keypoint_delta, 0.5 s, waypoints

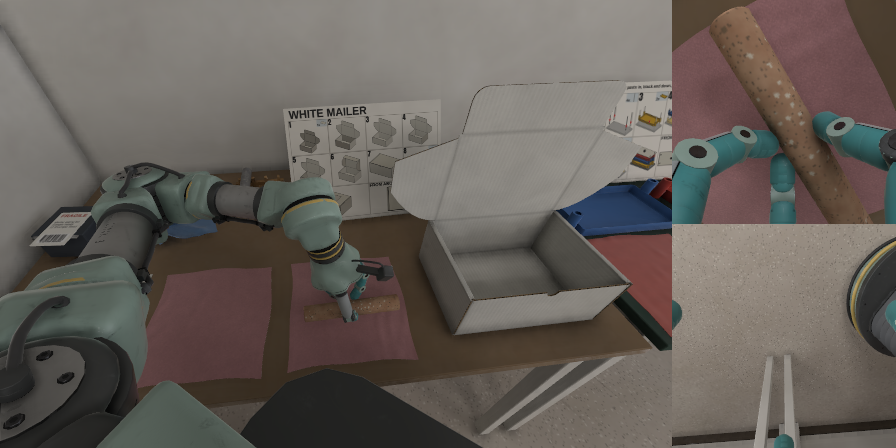R 580 432 -248, 0 100 0, -87 0 50, 142, tips 0 -82 147, 71 41 147, -71 41 147. L 27 485 318, 27 96 2, 9 0 -100, 22, tips 0 31 147, 7 -9 143, -12 -8 144. Base. Head 30 42. Camera 549, 0 67 74, 100 0 0

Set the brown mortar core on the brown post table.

R500500500500500500500500500 L498511500495501515499501485t500479491i501516496m499512498 B500500500
